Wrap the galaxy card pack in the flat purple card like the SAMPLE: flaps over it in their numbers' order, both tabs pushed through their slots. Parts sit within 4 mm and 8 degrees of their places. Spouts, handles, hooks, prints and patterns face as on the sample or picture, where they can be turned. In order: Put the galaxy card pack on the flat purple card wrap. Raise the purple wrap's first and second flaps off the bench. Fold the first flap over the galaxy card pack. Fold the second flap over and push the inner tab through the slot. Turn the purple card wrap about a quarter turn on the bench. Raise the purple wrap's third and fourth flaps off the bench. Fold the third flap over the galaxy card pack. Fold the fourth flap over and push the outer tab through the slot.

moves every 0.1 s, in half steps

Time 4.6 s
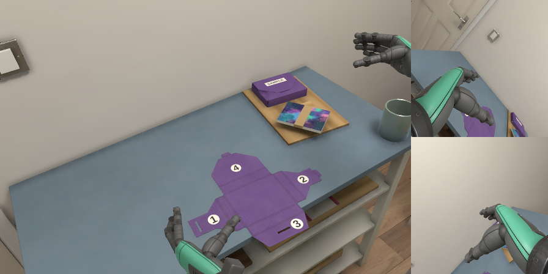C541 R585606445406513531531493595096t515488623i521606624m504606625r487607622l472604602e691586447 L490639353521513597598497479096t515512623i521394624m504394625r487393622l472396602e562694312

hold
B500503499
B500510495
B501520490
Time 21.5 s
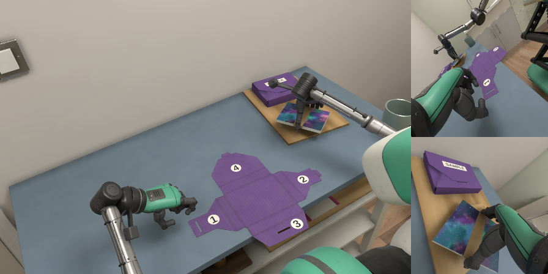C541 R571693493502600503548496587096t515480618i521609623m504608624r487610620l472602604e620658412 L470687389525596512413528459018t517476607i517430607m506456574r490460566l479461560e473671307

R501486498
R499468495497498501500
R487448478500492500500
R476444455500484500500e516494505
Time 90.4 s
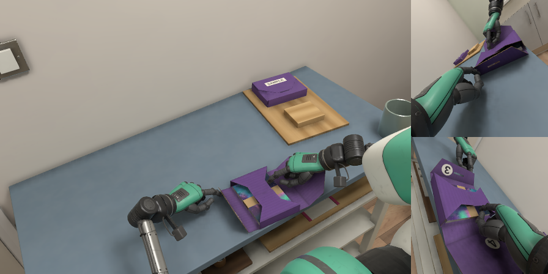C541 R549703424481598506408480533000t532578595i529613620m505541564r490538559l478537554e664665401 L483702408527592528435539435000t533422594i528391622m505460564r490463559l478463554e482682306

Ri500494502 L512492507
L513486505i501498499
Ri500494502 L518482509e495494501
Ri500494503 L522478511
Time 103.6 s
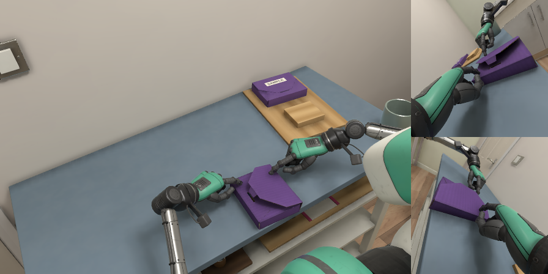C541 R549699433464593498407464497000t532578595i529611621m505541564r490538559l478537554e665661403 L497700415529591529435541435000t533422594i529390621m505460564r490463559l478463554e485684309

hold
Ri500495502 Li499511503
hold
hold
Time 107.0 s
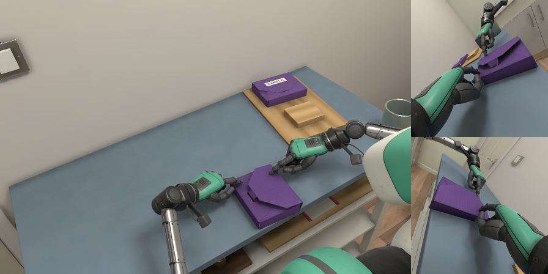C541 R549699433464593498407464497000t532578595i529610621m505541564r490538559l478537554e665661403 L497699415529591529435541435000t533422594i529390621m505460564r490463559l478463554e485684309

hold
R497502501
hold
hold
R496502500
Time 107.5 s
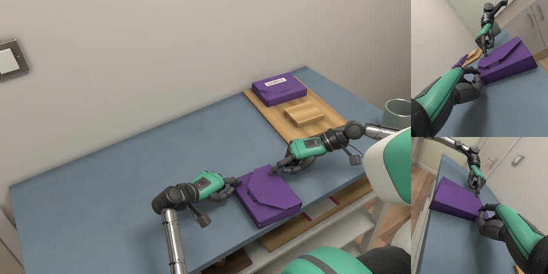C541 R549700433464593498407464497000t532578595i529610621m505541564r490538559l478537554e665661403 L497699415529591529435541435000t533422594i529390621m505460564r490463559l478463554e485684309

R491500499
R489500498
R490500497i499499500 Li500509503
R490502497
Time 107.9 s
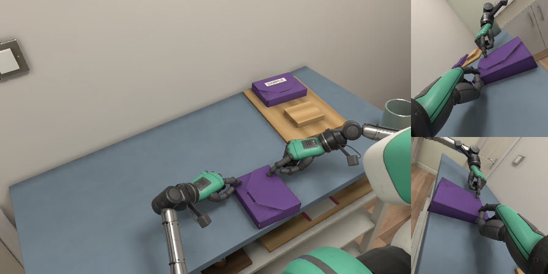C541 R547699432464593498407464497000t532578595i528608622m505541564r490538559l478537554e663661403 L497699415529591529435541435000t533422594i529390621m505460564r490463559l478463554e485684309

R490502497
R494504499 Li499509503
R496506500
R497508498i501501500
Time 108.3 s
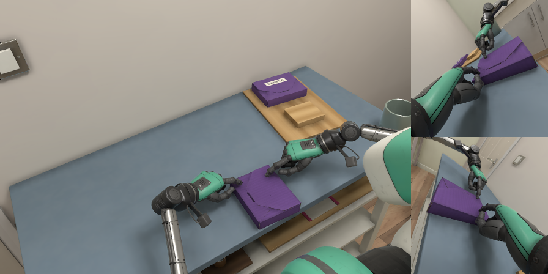C541 R546700432464593498407464497000t532578595i528609621m505541564r490538559l478537554e663662404 L497699415529591529435541435000t533422594i529390621m505460564r490463559l478463554e485684309

R497508498
R496508500
R496506500499500497500i501500500
hold
hold
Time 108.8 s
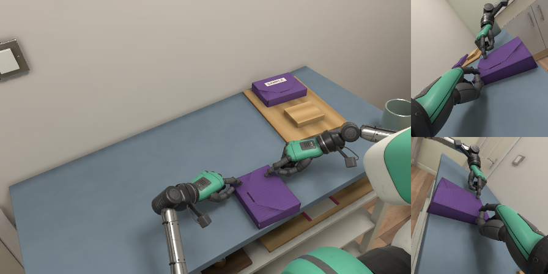C541 R546700432463593498407463497000t532578595i528610621m505541564r490538559l478537554e662662404 L497699415529591529435541435000t533422594i529390621m505460564r490463559l478463554e485684309

R498504499
R498500499i501500500
R497496501 L501506503
R497490501 L501504503
R500482500 L503502502
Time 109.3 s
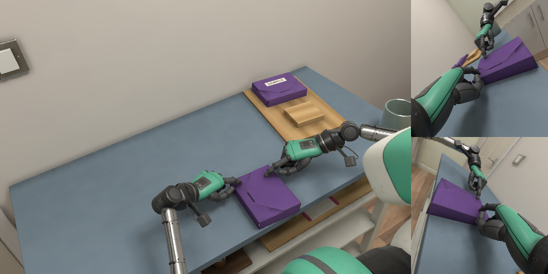C541 R545699431464593498407464497000t532578595i529610621m505541564r490538559l478537554e662662404 L497699415529591529435541435000t533422594i529391622m505460564r490463559l478463554e485684309

R507474504 L503500502i499507502
R525466513i499500500 L504498505
R542462520 L502498504
R553464525502500501500 L503496502i499503501
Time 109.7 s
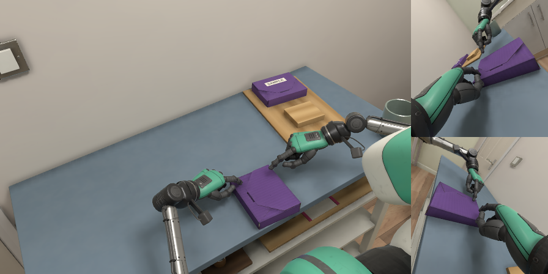C541 R552692434464593498407464497000t532578595i529610621m505541564r490538559l478537554e668657403 L498698416528592528435540435000t533422594i529395623m505460564r490463559l478463554e485683310

R553468525 L502494501
R543476518 L498484499
R528482512 L493474496
R515492506 L477466488i501495498
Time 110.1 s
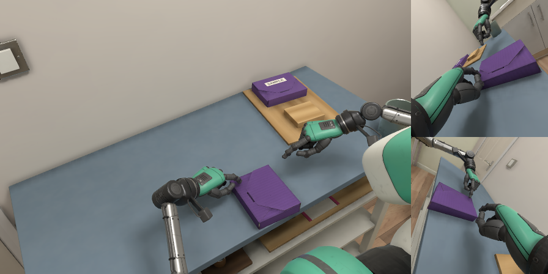C541 R559687438464593499407464497000t532578595i528610621m505541564r490538559l478537554e672655401 L498695415528592528435539435000t533422594i528397623m505460564r490463559l478463554e484682310

R504498500500500500500 L459460478i501494498
R500500500 L448460474
L451464473i500497499
L459472478
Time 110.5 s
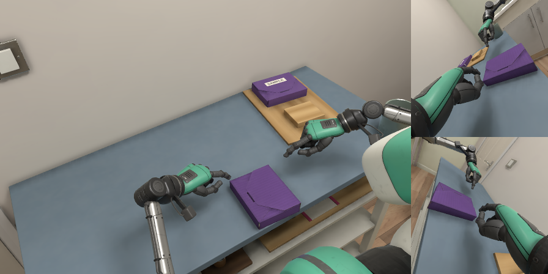C541 R560687438464593499407464497000t532578595i528610621m505541564r490538559l478537554e672655401 L488687410527592528435539435000t533422594i529391621m505460564r490463559l478463554e480679308

L473482486
L487490495
hold
hold
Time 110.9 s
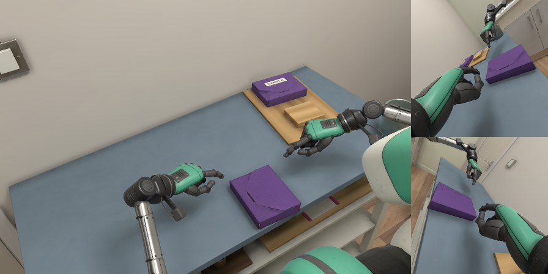C541 R560687438464593499407464497000t532578595i528610621m505541564r490538559l478537554e672655401 L484685409528592528435539435000t533422594i529390621m505460564r490463559l478463554e478677308

L501500498
hold
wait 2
R501498498
hold
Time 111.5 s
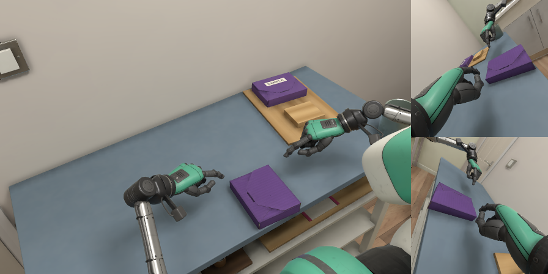C541 R560687438464593499407464497000t532578595i528610621m505541564r490538559l478537554e672655401 L485685409527592528435539435000t533422594i529390621m505460564r490463559l478463554e478677308

hold
hold
hold
hold
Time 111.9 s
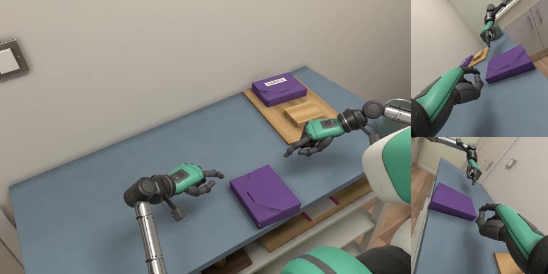C541 R560687438464593499407464497000t532578595i528610621m505541564r490538559l478537554e672655401 L485685409527592528435539435000t533422594i529390621m505460564r490463559l478463554e478677308

hold
hold
hold
hold
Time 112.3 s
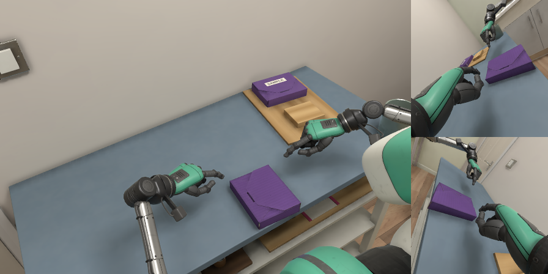C541 R560687438464593499407464497000t532578595i528610621m505541564r490538559l478537554e672655401 L485685409527592528435539435000t533422594i529390621m505460564r490463559l478463554e478677308

done
